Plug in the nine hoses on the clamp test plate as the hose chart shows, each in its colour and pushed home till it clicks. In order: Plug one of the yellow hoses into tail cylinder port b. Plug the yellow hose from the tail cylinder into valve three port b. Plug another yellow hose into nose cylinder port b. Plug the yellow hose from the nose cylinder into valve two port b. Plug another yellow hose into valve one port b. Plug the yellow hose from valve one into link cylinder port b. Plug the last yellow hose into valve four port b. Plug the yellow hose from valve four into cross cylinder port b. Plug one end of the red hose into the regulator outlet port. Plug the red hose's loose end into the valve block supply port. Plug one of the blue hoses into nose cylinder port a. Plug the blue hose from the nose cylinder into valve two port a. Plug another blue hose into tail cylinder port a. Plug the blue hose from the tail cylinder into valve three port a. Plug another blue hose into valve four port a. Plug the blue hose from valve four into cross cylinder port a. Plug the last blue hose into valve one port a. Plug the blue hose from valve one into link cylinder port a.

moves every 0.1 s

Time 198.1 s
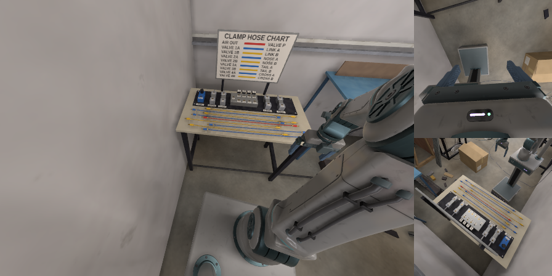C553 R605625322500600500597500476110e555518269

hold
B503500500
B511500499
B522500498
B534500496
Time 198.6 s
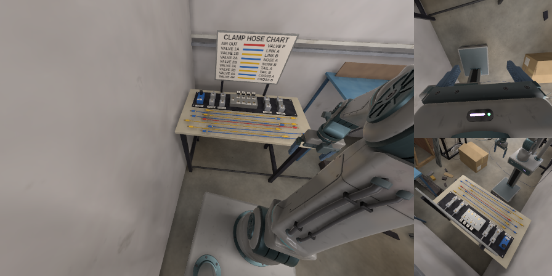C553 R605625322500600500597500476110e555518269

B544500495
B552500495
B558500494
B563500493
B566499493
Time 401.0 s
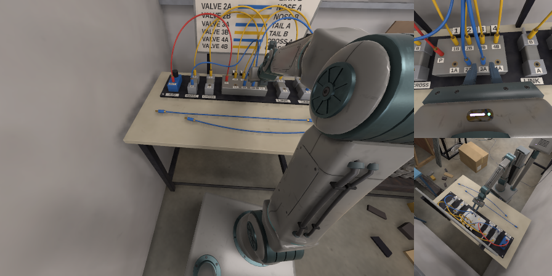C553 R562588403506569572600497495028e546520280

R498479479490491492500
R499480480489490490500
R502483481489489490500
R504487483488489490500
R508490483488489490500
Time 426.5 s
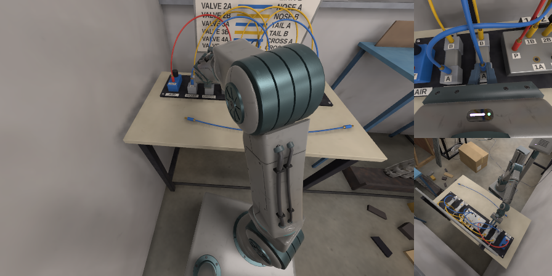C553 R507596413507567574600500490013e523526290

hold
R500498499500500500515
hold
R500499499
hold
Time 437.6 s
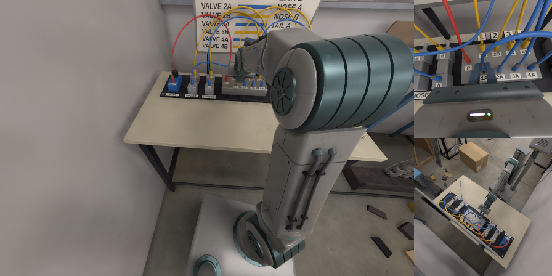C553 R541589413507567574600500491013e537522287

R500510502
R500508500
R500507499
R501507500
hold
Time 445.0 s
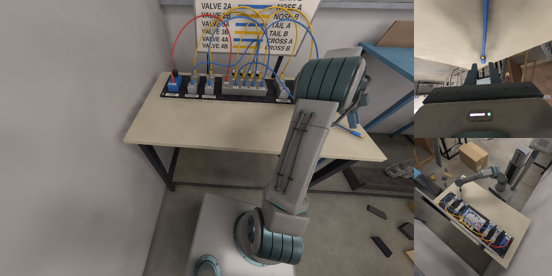C553 R654603343547574452572499570025e563538314

R514511487
R507515494500501500495
R502516499
R500514500
R500509500
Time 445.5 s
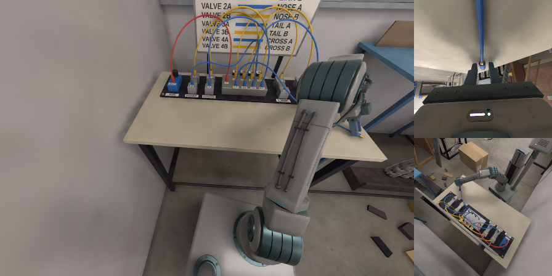C553 R658610339545574451574500568025e566540315

hold
R500503501500500500496
hold
hold
R501503501501500500483
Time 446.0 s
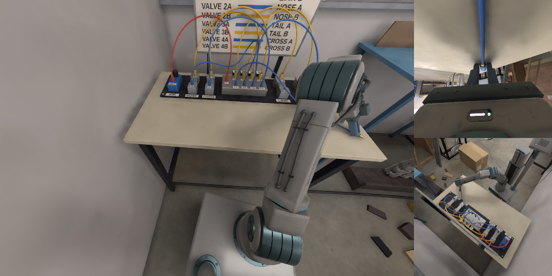C553 R658610339546574450574500567017e566541316

hold
hold
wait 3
R499491501501500501500
R497477501503501501500
R491462500507503502500
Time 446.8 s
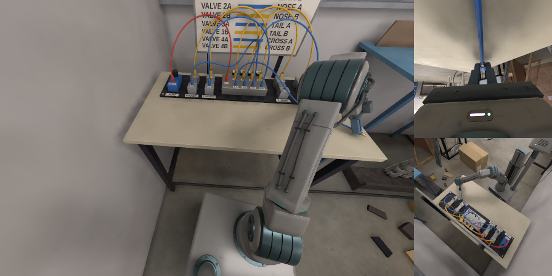C553 R657605339545575452574499567013e566539313

R486454502510504503500
R483449503512504504500
R483449502513505504500
R484449501513505504500
R484449502513505503500
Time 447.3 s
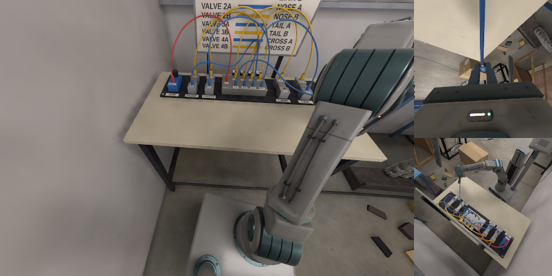C553 R649579340536587467580489559013e563529300

R483448502514505503500
R483449502514504503500
R483449503514504503500
R482450505514505503500
R479452509515505504500
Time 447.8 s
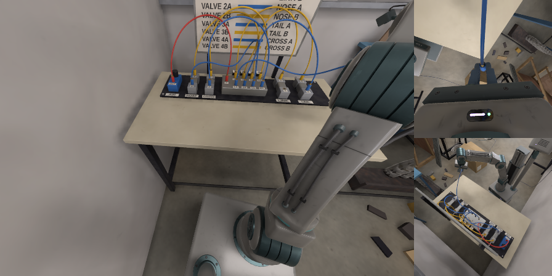C553 R639551342530595488585479548013e563525291

R475455515516504504500
R471461523517505505500
R468469529517505505500
R466479535515505506500
R464486539514505506500
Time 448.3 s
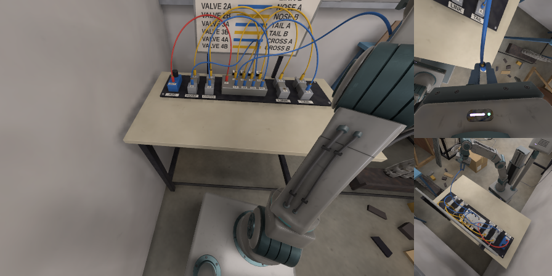C553 R625533353523597512590474534013e564525292

R465494543513505507500
R466500544512504507500e490503511
R468506545512505506500e488502509
R470511545512505507500e487500504
R477520543513506507500e486496496
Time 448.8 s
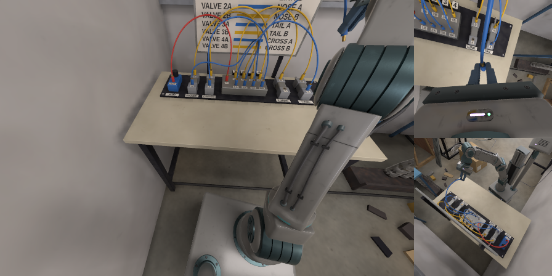C553 R606533379513593535596480518013e559527297

R482530540513506507500e485493490
R488539533513506507500
R495545526513506506500
R500550520513506505500
R501551517512505505500
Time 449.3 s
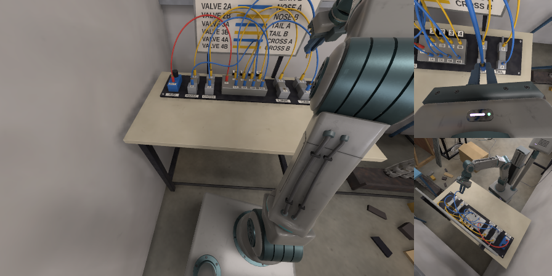C553 R600554396507583555599489503013e553523290

R502552516512505504500
R503552515512505504500
R502550512511505504500
R503547510510504503500
R502536505508503502500
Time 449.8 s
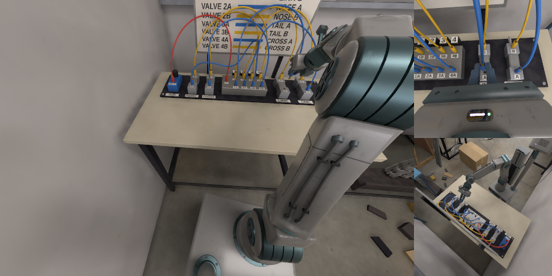C553 R601581404506571570600498493013e554523289

R502524501505503502500
R500512499503501501500
R500506500
R500502499501500500500
hold
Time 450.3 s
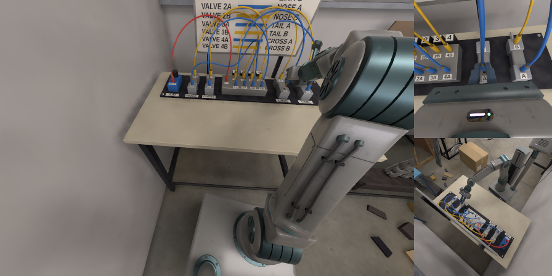C553 R601588404507567574600500491013e555523288

R500500500
hold
hold
hold
R501505500
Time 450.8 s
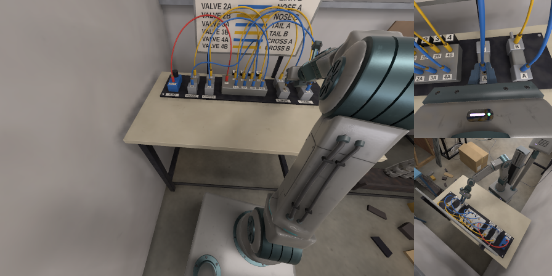C553 R601588405507567574600500491013e555523288

R502509499
R502510499
R501508500
R500508500
R500507500
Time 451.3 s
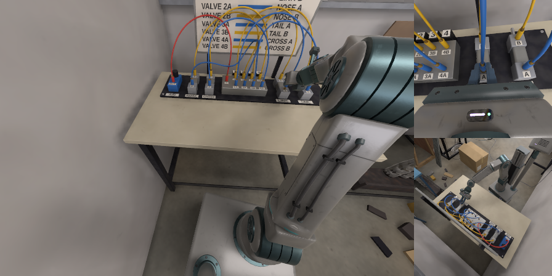C553 R602593404507567574600500491013e556523290

R500505500
hold
R501503500
hold
hold
R501508501
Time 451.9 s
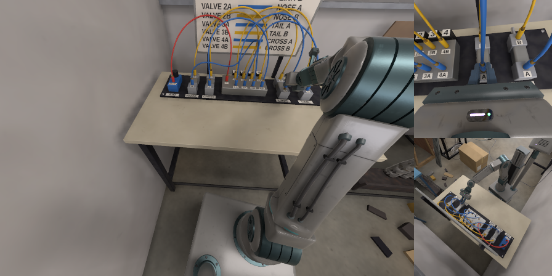C553 R602594404507566575600500491013e557523290

R501513501
R501516502
R501516502
R501519502
R501518502
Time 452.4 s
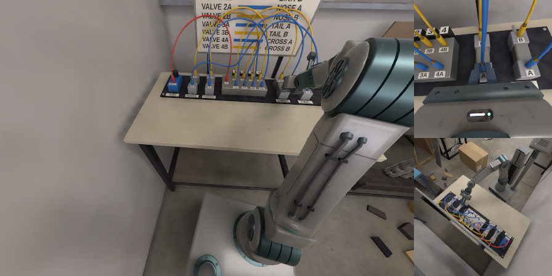C553 R602596405507565576600500491013e558524291

hold
hold
R501511502
R501505501
R501501501
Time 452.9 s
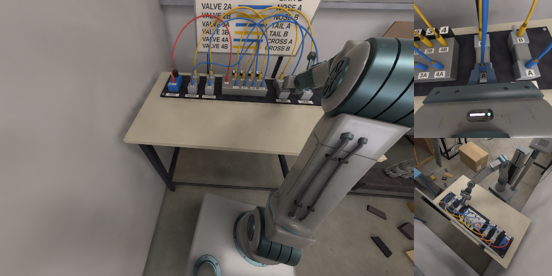C553 R602596405507565576600500491013e558524290

R501497500
hold
R501497500
hold
hold
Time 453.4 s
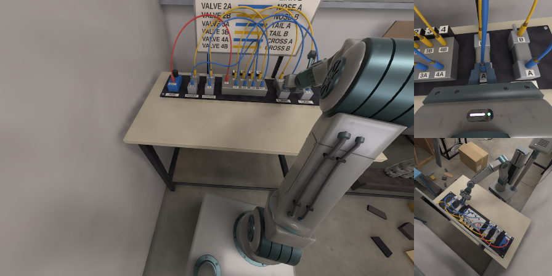C553 R601596404506567574600500491013e557524290

R500497500500501500515
hold
R500498500501500499500
hold
R499498496
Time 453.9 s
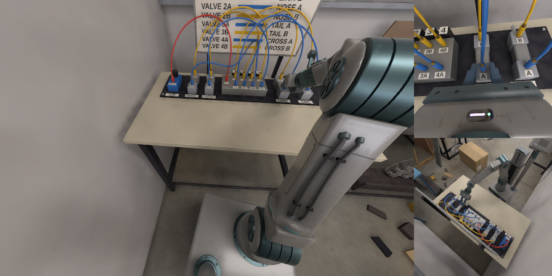C553 R602596404507567574600499491028e557524290

R498490489
R498483482500500500503
R498479477
R498476471500500500508
R497472465
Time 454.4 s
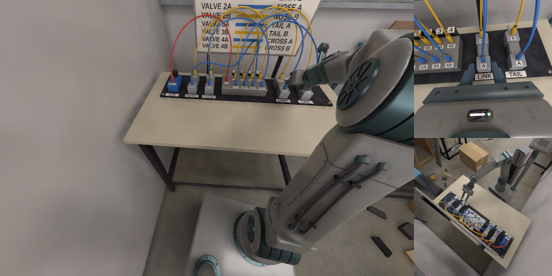C553 R600587394507566574600499491039e554520279

R497470460500500500509
R497469459
R497469460499500500508
R497470462
R497475467499500501504
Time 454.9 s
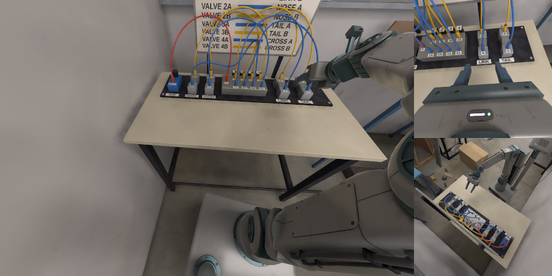C553 R598569371507566574600499491060e550516255

R498482475
R499489485
R500495494
hold
hold
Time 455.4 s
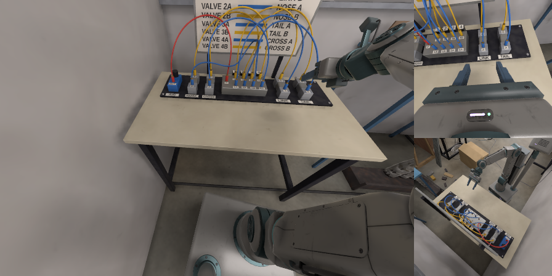C553 R598565365507567574600500491060e548517248

hold
hold
hold
hold
hold
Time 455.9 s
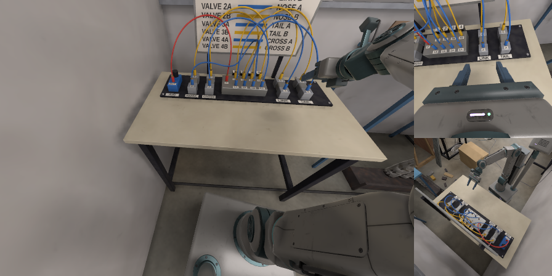C553 R598565366507567574600500491060e548517248

hold
hold
hold
hold
hold
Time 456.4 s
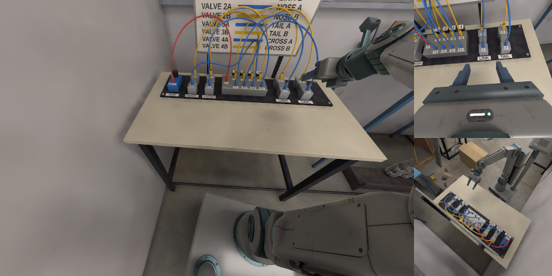C553 R598565366507567574600500491060e548517248

done
